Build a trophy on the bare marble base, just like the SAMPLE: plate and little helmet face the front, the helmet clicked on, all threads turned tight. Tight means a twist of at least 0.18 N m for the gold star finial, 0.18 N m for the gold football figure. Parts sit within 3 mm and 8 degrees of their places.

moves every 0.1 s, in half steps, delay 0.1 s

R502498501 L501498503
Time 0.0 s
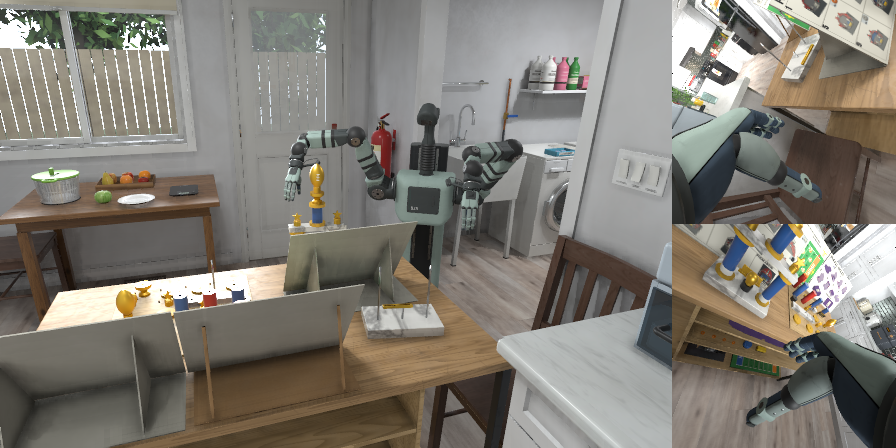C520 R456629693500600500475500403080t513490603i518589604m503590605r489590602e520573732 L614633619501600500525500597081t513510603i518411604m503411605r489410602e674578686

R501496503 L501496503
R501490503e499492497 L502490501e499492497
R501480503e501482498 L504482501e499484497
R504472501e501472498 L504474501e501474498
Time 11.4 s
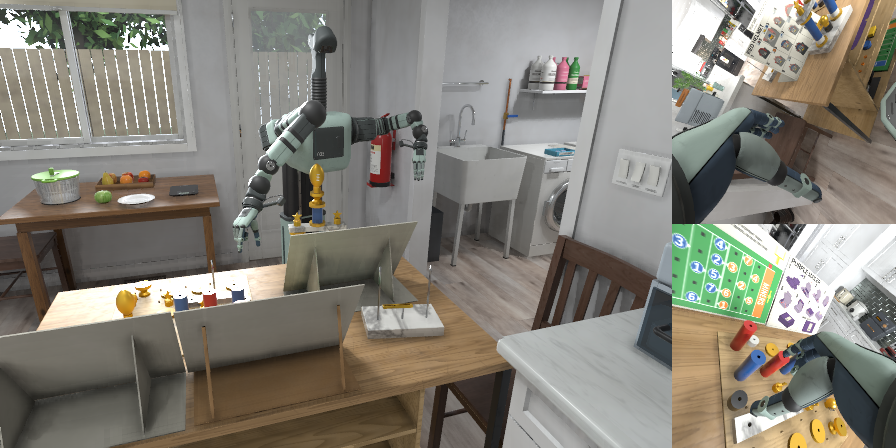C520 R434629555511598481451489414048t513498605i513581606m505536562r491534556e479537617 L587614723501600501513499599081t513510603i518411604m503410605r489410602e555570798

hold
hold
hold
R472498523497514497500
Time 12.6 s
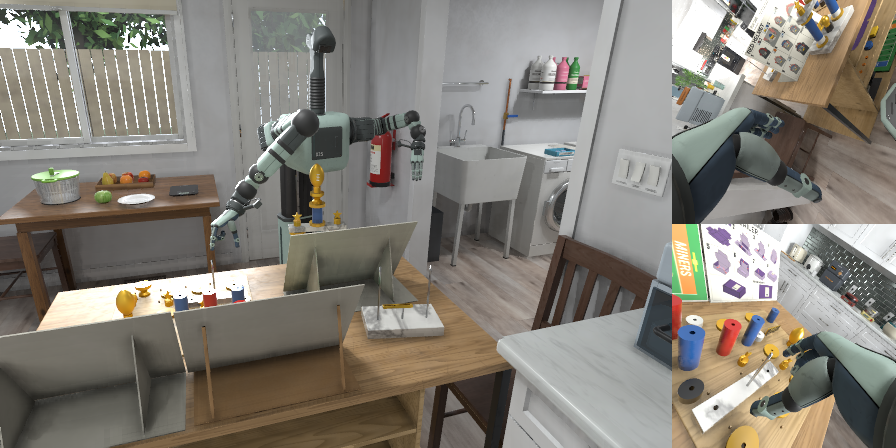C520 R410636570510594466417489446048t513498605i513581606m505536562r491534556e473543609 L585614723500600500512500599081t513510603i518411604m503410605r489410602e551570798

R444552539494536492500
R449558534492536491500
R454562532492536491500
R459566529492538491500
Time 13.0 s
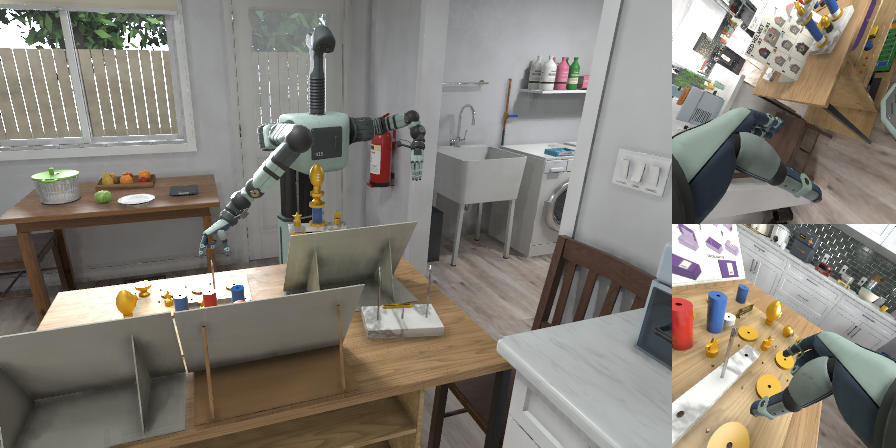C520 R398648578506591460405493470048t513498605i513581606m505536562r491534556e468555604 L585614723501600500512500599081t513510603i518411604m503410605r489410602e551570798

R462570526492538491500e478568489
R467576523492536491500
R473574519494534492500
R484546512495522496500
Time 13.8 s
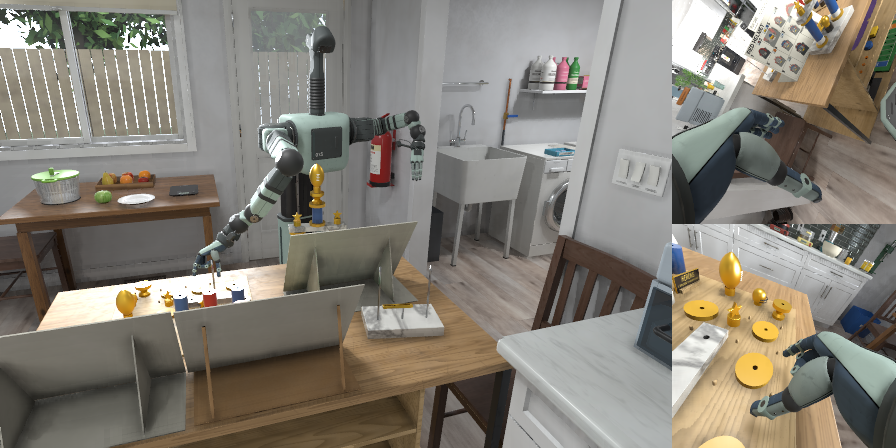C520 R390667584498588453400500503048t513498605i513581606m505536562r491534556e460574600 L585614723501600500512500599081t513510603i518411604m503410605r489410602e551570798

hold
R500500500
R501500498
R501500498
R501500498
hold
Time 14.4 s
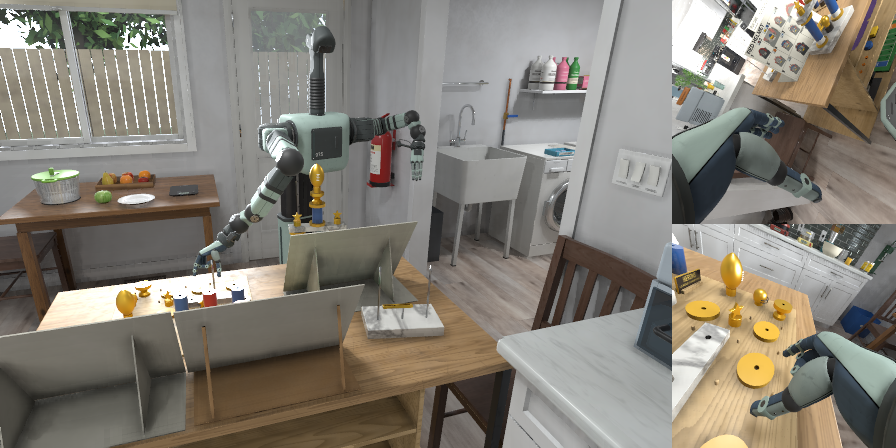C520 R390667583498588453400499503048t513498605i513581606m505536562r491534556e461574601 L585614723501600500512500599081t513510603i518411604m503410605r489410602e551570798

hold
R491510489
R483520476
R478526470
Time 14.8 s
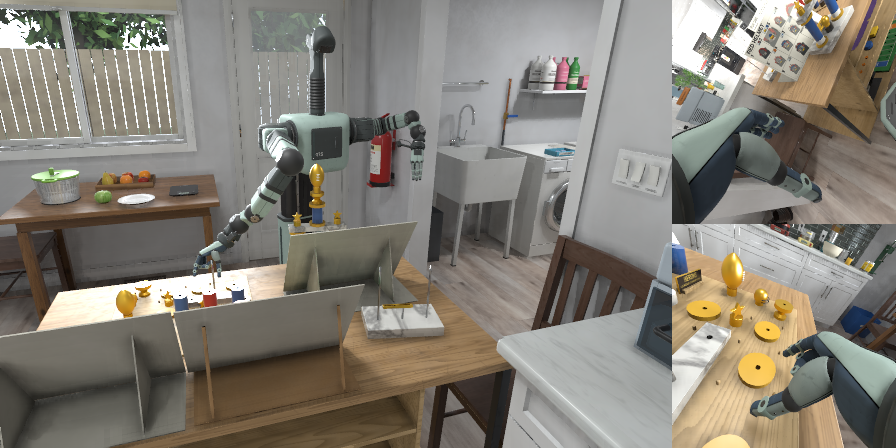C520 R390668582498588453400500503048t513498605i513581606m505536562r491534556e460574600 L585614723501600500512500599081t513510603i518411604m503410605r489410602e551570798

R479526472t500501500
R485526481t500504500i500496500
R492526491
R496518499t500504500
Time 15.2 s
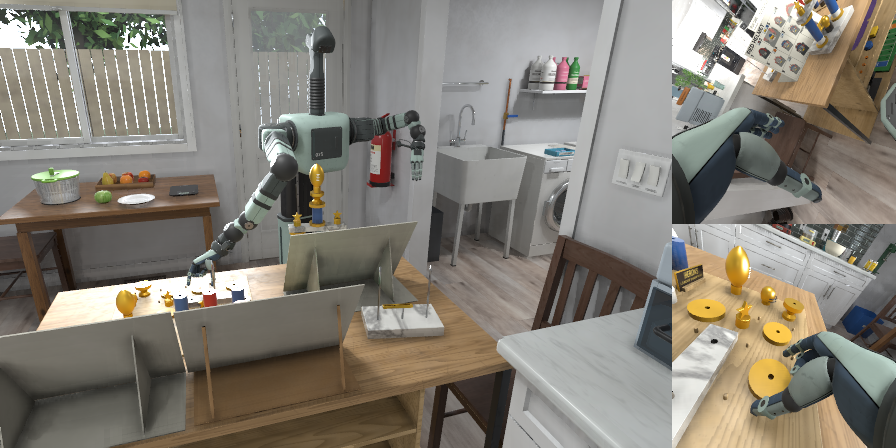C520 R386673576498588453400500503046t513499605i513580606m505536562r491534556e456578600 L585614723501600500512500599081t513510603i518411604m503410605r489410602e551570798

R497508501t500504500i500497500
Rt500504500i500497500
hold
Rt500503500i500497500
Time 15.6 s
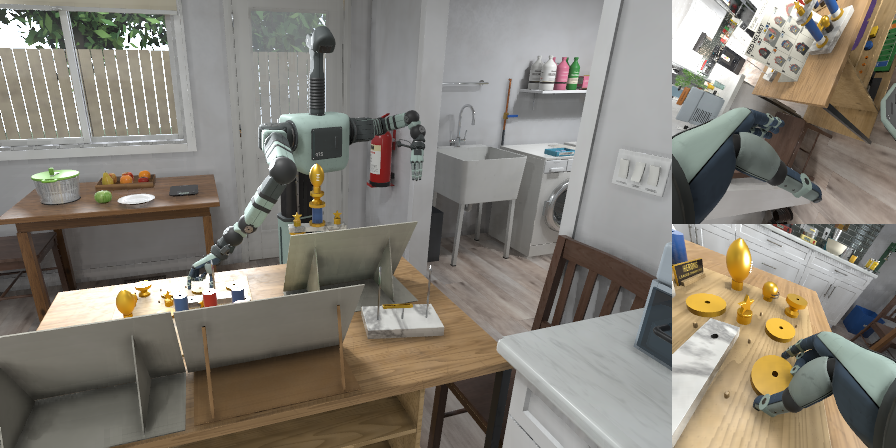C520 R386676576498588453400500503038t513504605i513575606m505536562r491534556e455581600 L585614723501600500512500599081t513510603i518411604m503410605r489410602e551570798

Rt500503500i500497500
hold
Rt500499500i500501500
Rt500504500i500496500m500500499r500500499
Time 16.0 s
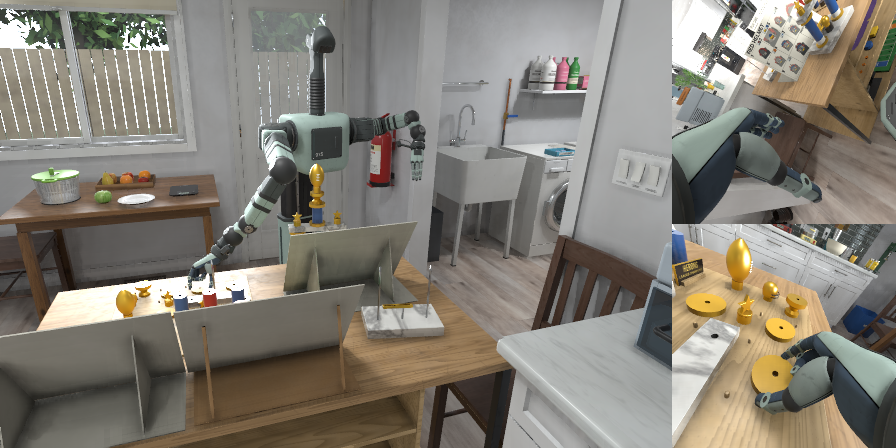C520 R386676576498588453400500503035t513506605i513573606m505536562r491534556e455581600 L585614723501600500512500599081t513510603i518411604m503410605r489410602e551570798

Rt500509500i500491500m500500497r500500497
Rt500513499i500487499
Rm500500497
Rt501513499i501487499m501500497r500500498
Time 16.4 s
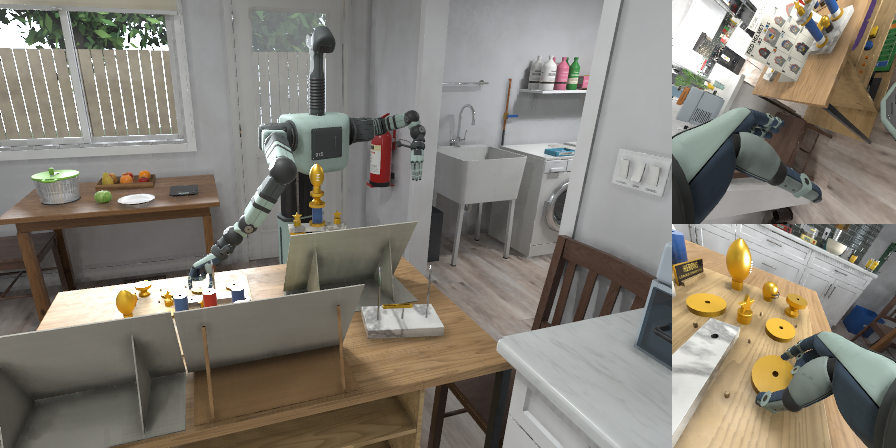C520 R386676576498588453400500503033t513508605i513571606m505537560r491534553e455581600 L585614723501600500512500599081t513510603i518411604m503410605r489410602e551570798

Rr500500498
Rm500500497r500500498
R499496502t500513499r500500498
R500472500e511480499
R501442498m500500498r500500498e514452496
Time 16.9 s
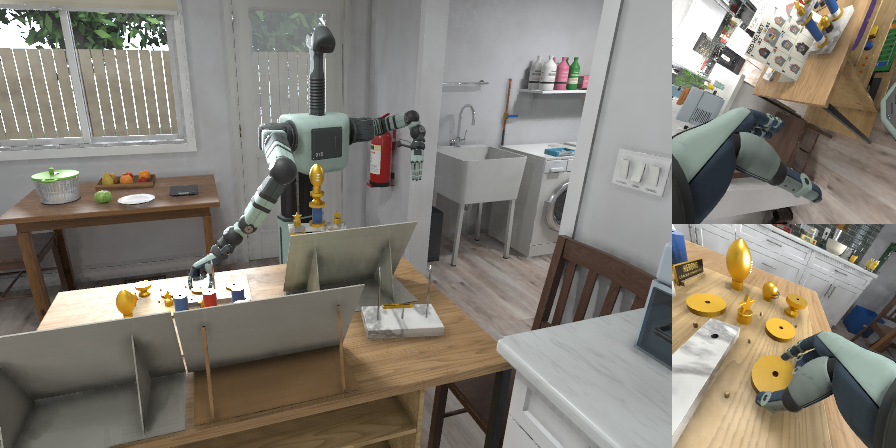C520 R386676576498588453400500503033t513508605i513571606m505537556r491534551e455580600 L585614723501600500512500599081t513510603i518411604m503410605r489410602e551570798

R509414490500498500500e520424496
R518398483500496500500m500500498r500501498e523404499 Le500500500
R522392478501494498500e523398507
R522392476501494498500
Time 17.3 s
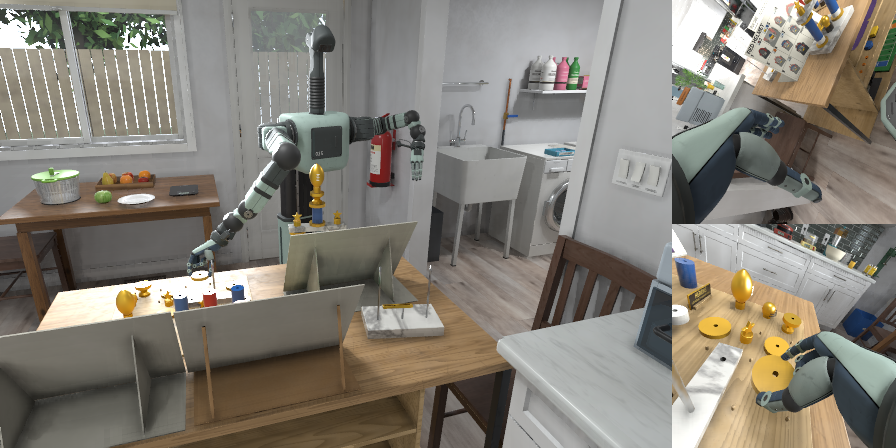C520 R388660574499588453400499501033t513508605i513571606m505537554r491534549e459566599 L585614723501600500512500599081t513510603i518411604m503410605r489410602e551570798

R526394471500494500500m500501499r500501499
R532398464500492500500
R539404456500492500500
R546412447500492500500
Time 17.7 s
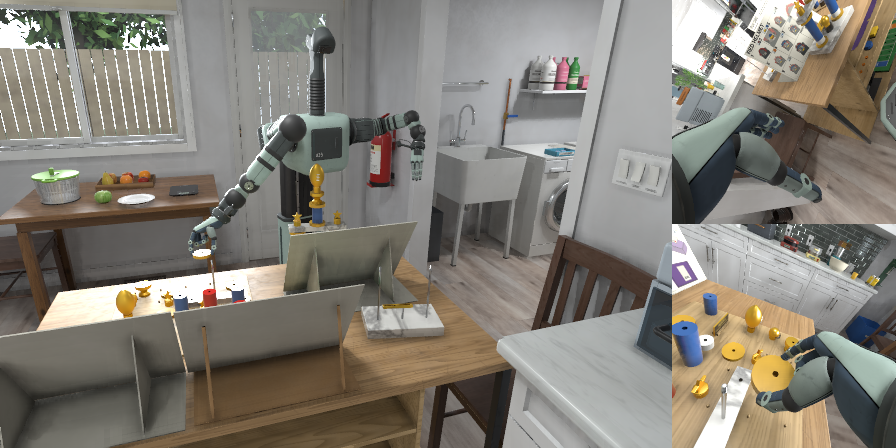C520 R394637567502588453400500496033t513508605i513571606m505537553r491536548e464544604 L585614723501600500512500599081t513510603i518411604m503410605r489410602e551571798

R553420439500492500500
R560430435500492500500
R562438429500494500500e531474529
R565444426500494500500
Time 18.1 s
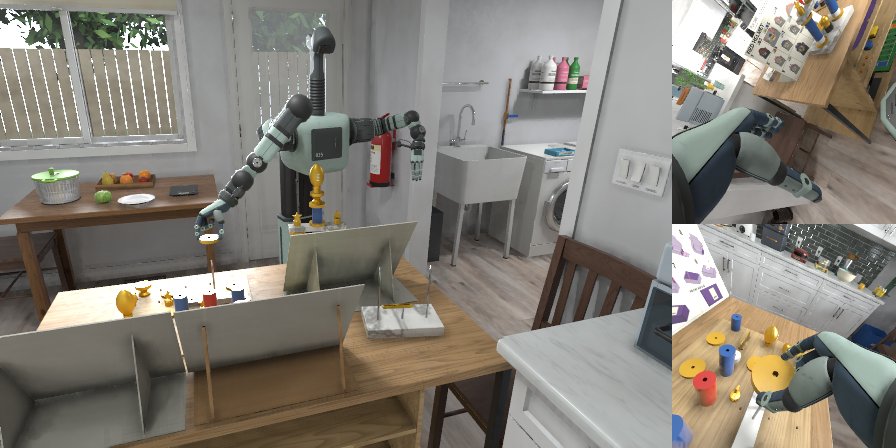C520 R405620555504588453400500490033t513508605i513571606m505538553r491536547e469531613 L585614723501600500512500599081t513510603i518411604m503410605r489410602e551571798

R566446424500492500500
R566446424500492500500
R565444426500492500500
R565446426500492500500
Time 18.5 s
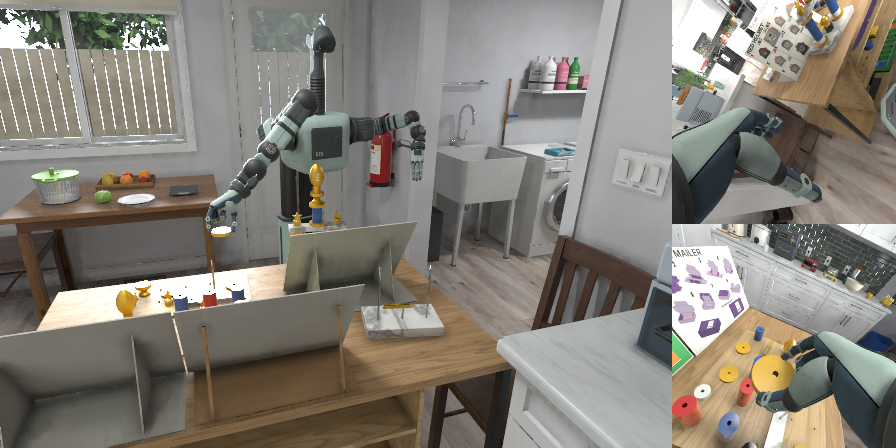C520 R420608539506588454401499486033t513508605i513571606m505538553r491536547e473528616 L585614723501600500512500599081t513510603i518411604m503410605r489410602e551570798

R568450425500492500500
R568458423500494500500
R572472420500494500500
R568484423500492500500
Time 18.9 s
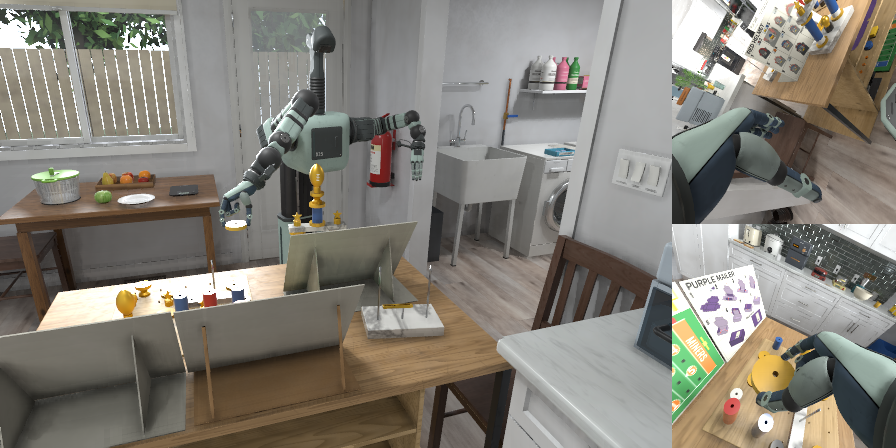C520 R435598524508589454402499480033t513508605i513571606m505538553r491536547e472529615 L585614723501600500512500599081t513510603i518411604m503410605r489410602e551570798

R543494451
R514496481498498499500
hold
hold
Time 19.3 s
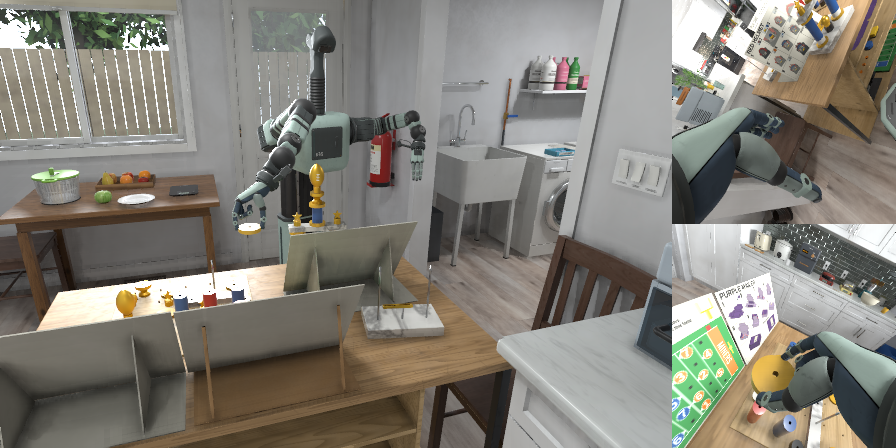C520 R445596513509589455403499477033t513508605i513571606m505538553r491536547e471535611 L585614723500600500512500599081t513510603i518411604m503410605r489410602e551570798

hold
hold
hold
hold
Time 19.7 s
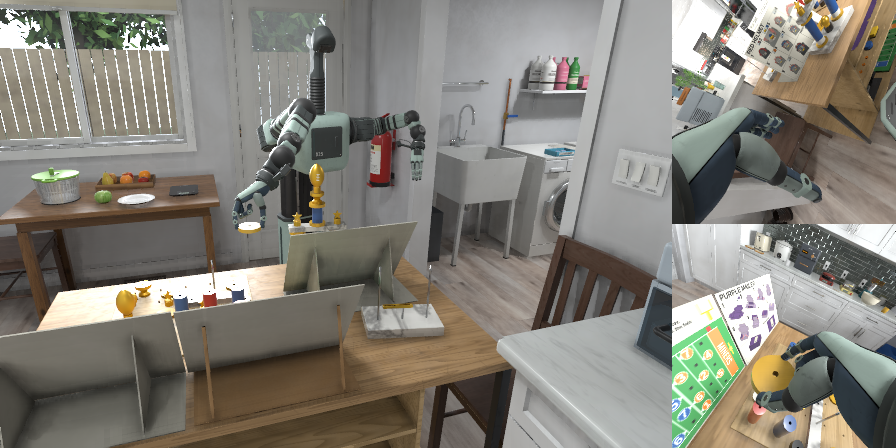C520 R445595513510588454403499477033t513508605i513571606m505538553r491536547e471535611 L585614723501600500512500599081t513510603i518411604m503410605r489410602e551570798

R496500501e490498497
Re489496496
hold
hold
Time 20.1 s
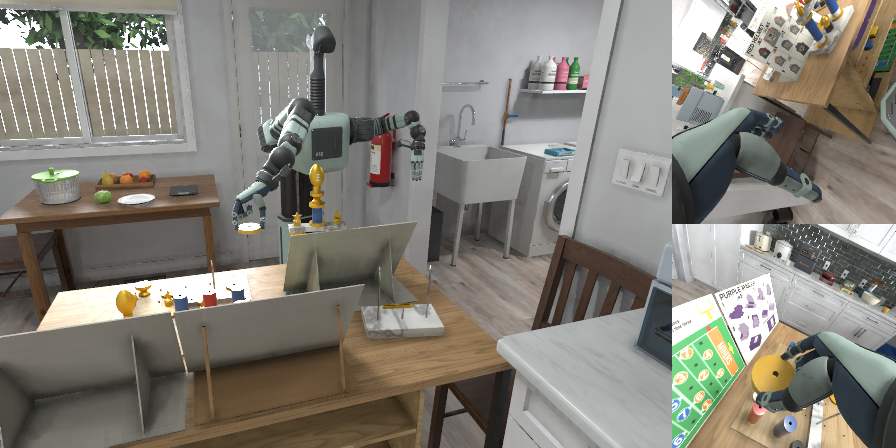C520 R444596513510589455403499477033t513508605i513571606m505538553r491536547e469535611 L585614723500600500512500599081t513510603i518411604m503410605r489410602e551570798

hold
hold
B501503500
B502510499
B503520497
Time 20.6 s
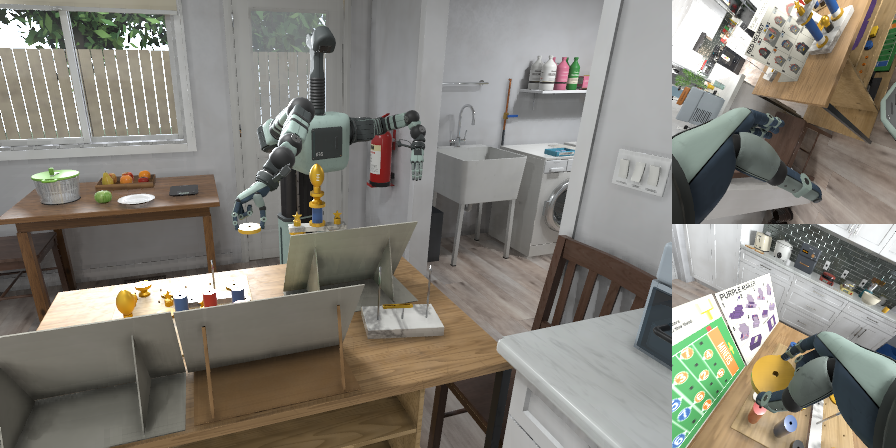C520 R445596513510589454403499477033t513508605i513571606m505538553r491536547e470534611 L586614723501600500512499599081t513510603i518411604m503410605r489410602e551570798

B504528495
B506536494
B507543493
B508549492
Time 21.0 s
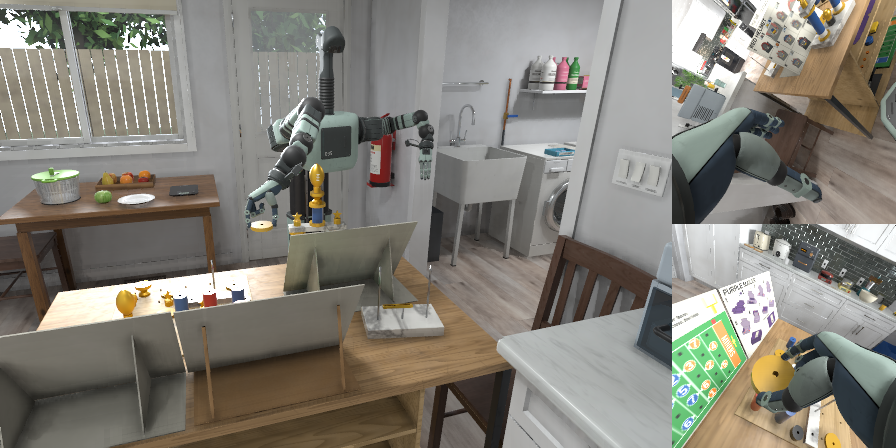C520 R453596519509589454402499479033t513508605i513571606m505538553r491536547e478534615 L597614726501600500513500599081t513510603i518411604m503410605r489410602e563570801

B509554491
B510558490
B510562490
B511565489
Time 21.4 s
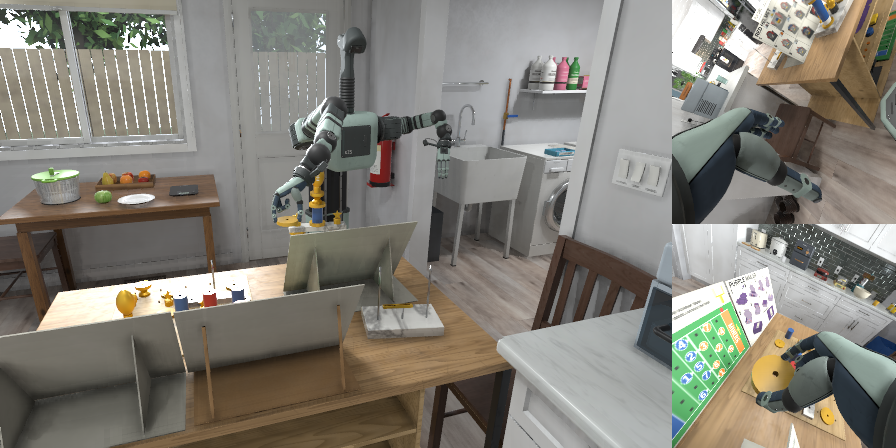C520 R470596528508589454402499481033t513508605i513571606m505538553r491536547e496534624 L619614732501600500516499599081t513510603i518411604m503410605r489410602e585570808

B511566489
B511566489
B511565489
B511563489
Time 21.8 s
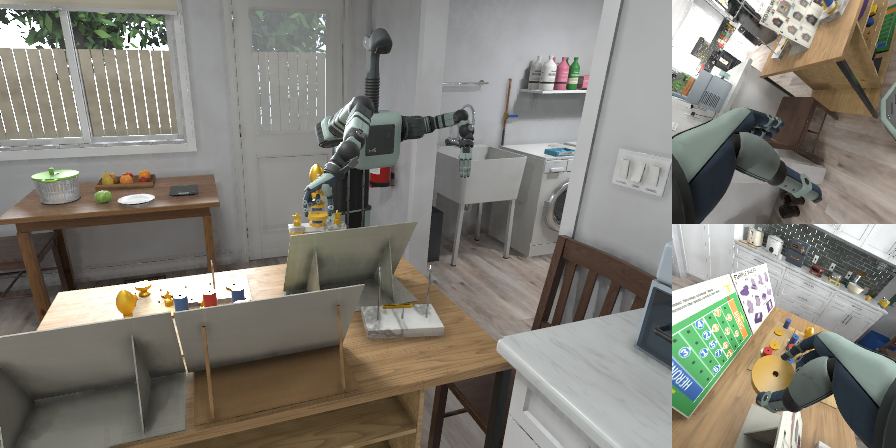C520 R490595540506588454401499484033t513508605i513571606m505538553r491536547e519534634 L646614739500600500519500598081t513510603i518411604m503410605r489410602e614570815

B510560490
B509556491
B508551492
B507546492
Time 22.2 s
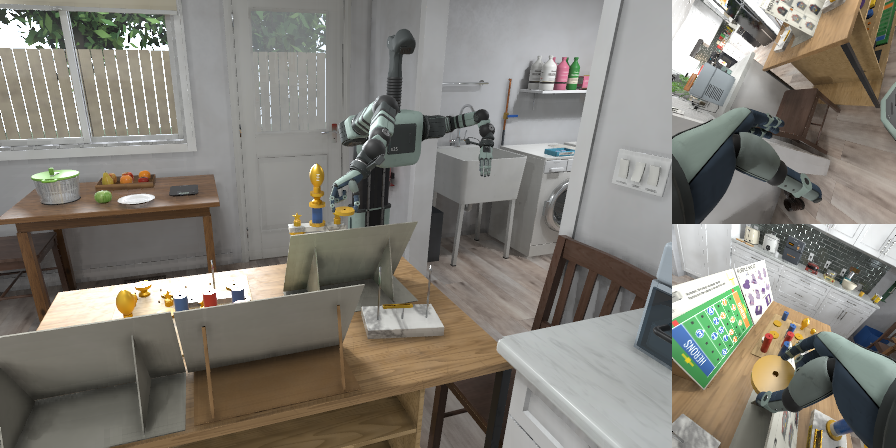C520 R508595550505588454401499487033t513508605i513571606m505538553r491536547e540534643 L670614744500600500522500598081t513510603i518411604m503410605r489410602e640570821

B506539493
B505531495
B504524496
B503516497
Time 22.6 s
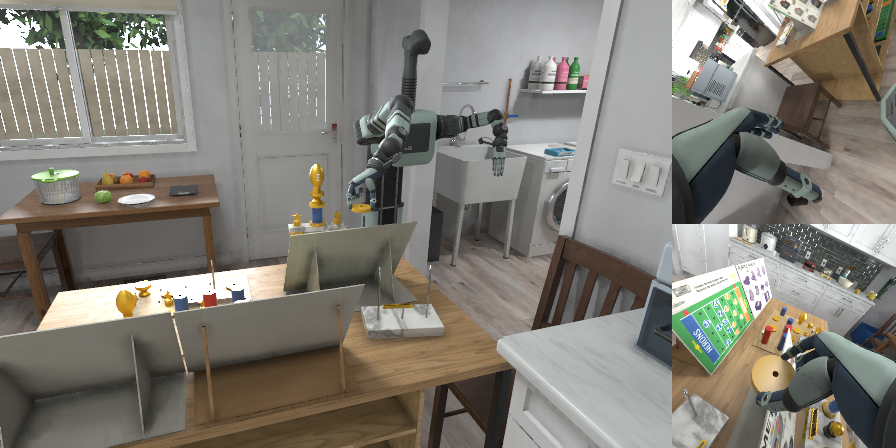C520 R520595555504588453401499489033t513508605i513571606m505538553r491536547e554534649 L685614747500600500524500597081t513510603i518411604m503410605r489410602e658570825

B502508499
B504504499
B512506496
B523512492
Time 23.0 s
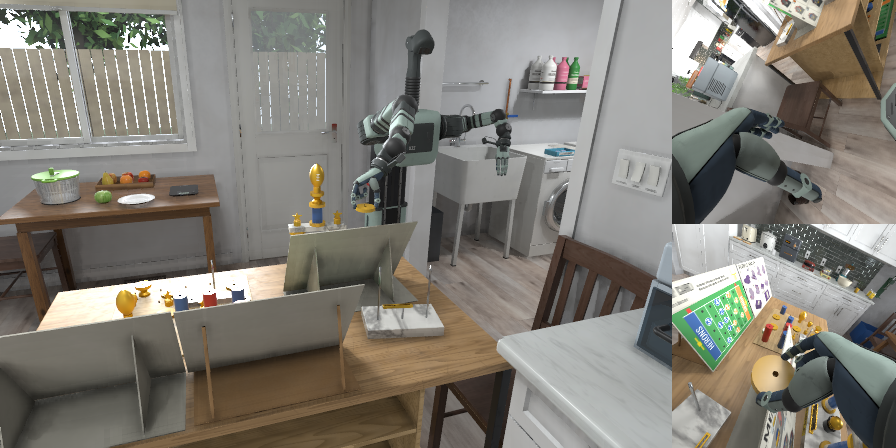C520 R521595556504588453401499490033t513508605i513571606m505538553r491536547e558535650 L688614747501600500524500597081t513510603i518411604m503410605r489410602e663570825

B533518490
B542524488
B549528485
B554530483
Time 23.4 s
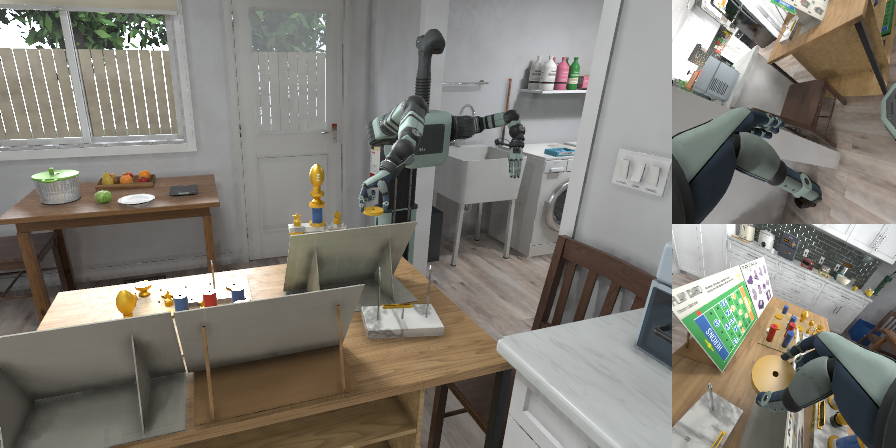C520 R529595548503588453400499493033t513508605i513571606m505538553r491536547e567535642 L701614733501600500527500596081t513510603i518411604m503410605r489410602e677570814

B556530483
B557530483
B555530483
B551528484
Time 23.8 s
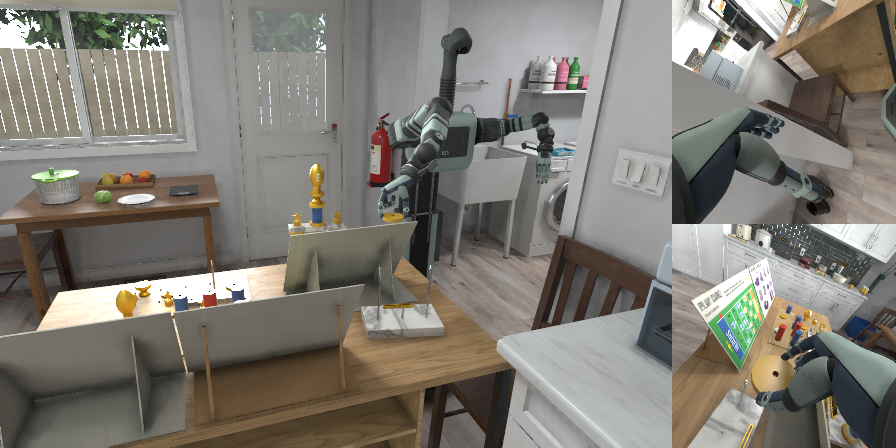C520 R541596534500589453400499498033t513508605i513571606m505538553r491536547e583535627 L722614710500600500532500595081t513510603i518411604m503410605r489410602e701570793

B546525486
B538520488
B528516491
B518510494
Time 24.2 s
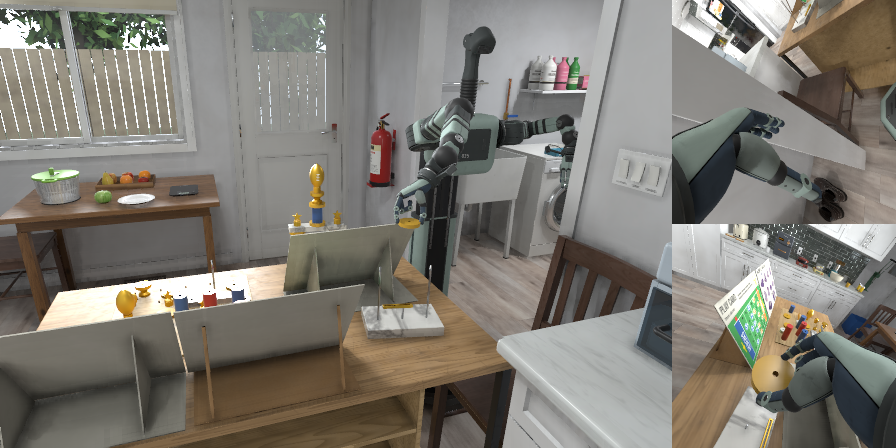C520 R550595523498589454400499502033t513508605i513571606m505538553r491536547e596534614 L738615692500600500536499593081t513510603i518411604m503410605r489410602e721570775

hold
hold
hold
hold
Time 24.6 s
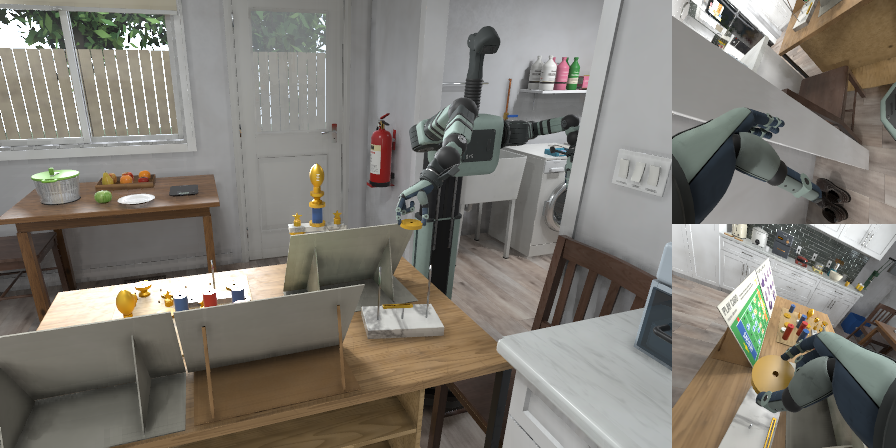C520 R550595522498588453400499503033t513508605i513571606m505538553r491536547e599534611 L739614690501600500536500593081t513510603i518411604m503410605r489410602e725570771

hold
hold
hold
hold
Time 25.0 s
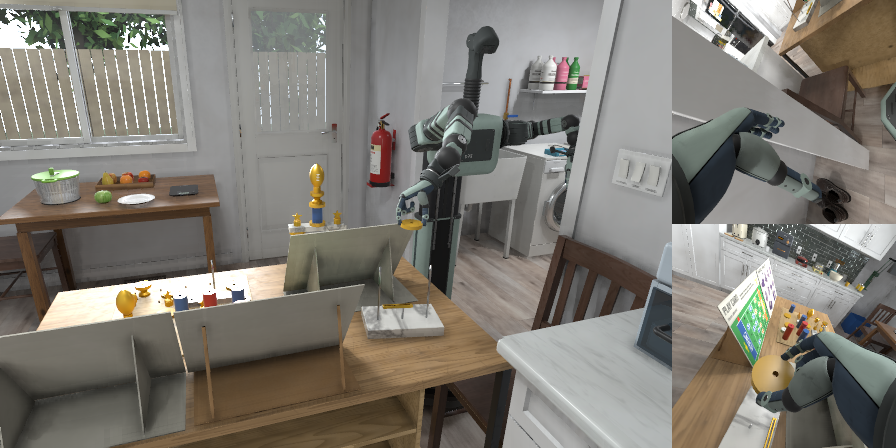C520 R551596522498589454400499502033t513508605i513571606m505538553r491536547e599535610 L740614689501600500537500593081t513510603i518411604m503410605r489410602e725570771

hold
hold
hold
R525522508
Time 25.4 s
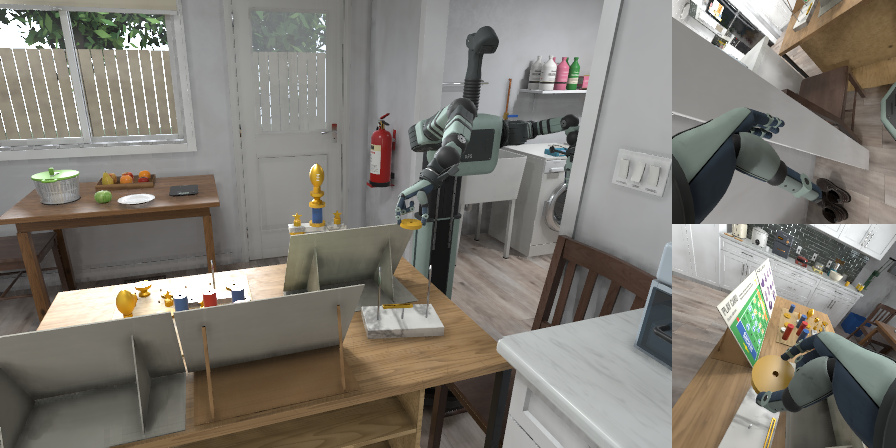C520 R550595522498588453400499503033t513508605i513571606m505538553r491536547e599534610 L739614690501600500536500593081t513510603i518411604m503410605r489410602e725570771

R550544514
R560560517
R551568516
R544576514
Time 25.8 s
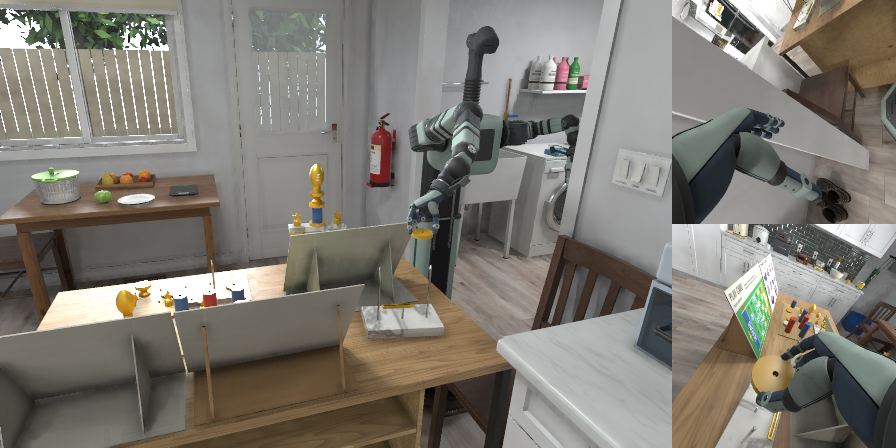C520 R560605524498589454400499503033t513508605i513571606m505538553r491536547e604537611 L740614690501600500536500593081t513510603i518411604m503410605r489410602e725570771

R534578511500502500500
R525572508
R517562505
R507536504
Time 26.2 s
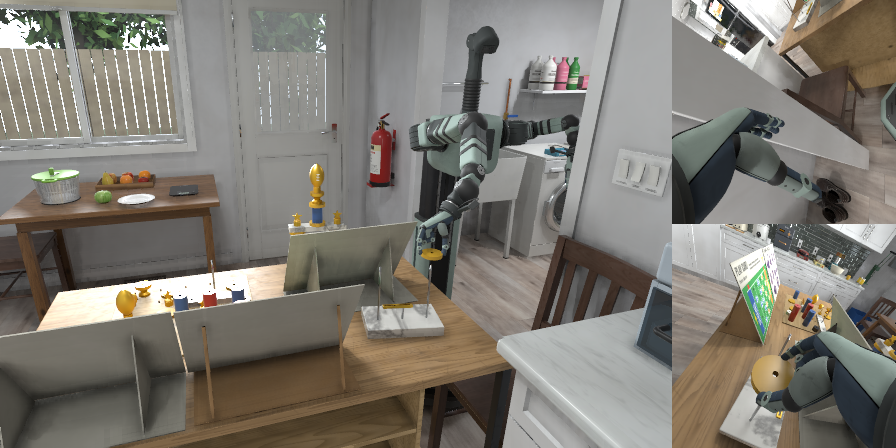C520 R567620526497589454400499503033t513508605i513571606m505538553r491536547e609545610 L740614690501600500537500593081t513510603i518411604m503410605r489410602e725570771

hold
hold
hold
hold
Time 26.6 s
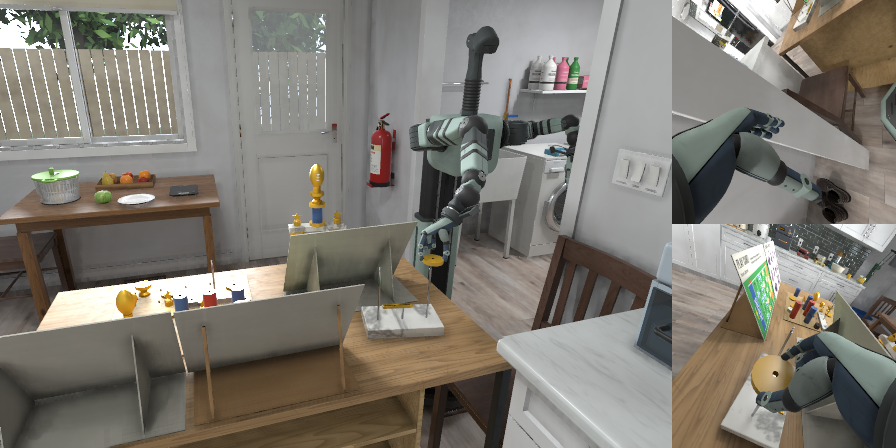C520 R568624526497589454400499504033t513508605i513571606m505538553r491536547e609548609 L740614690501600500536500593081t513510603i518411604m503410605r489410602e725570771

R497500501
hold
R497500503
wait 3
R494504505499500497500
R491508508
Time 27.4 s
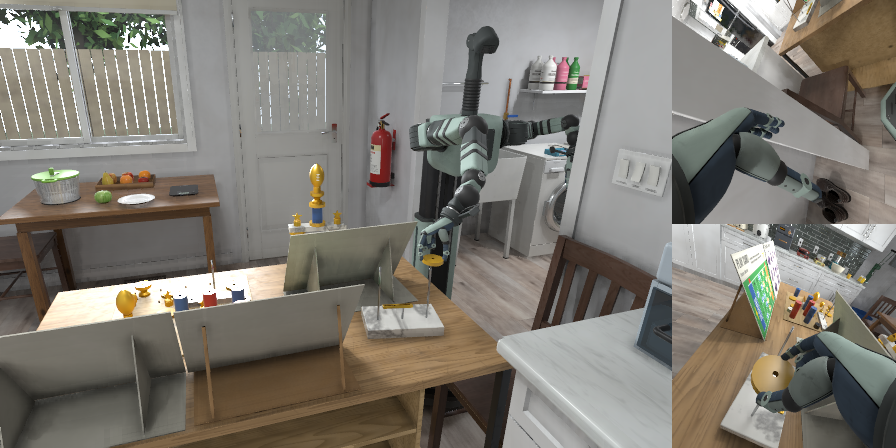C520 R568624527497589454400499503033t513508605i513571606m505538553r491536547e609548609 L740614690501600500536500593081t513510603i518411604m503410605r489410602e725570771

R492510506499500497500
R497512503
R497516501
R497516501
